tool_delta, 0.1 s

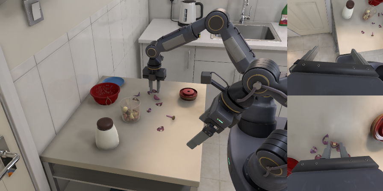R 34 692 1153, 0 100 0, 94 0 -33, 27. L 134 460 547, -49 84 24, 43 0 90, 110. Base. Camera 1610, -2 53 85, 100 3 0

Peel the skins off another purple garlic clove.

R500500507500500500480 L500500500500500500500 B500500500
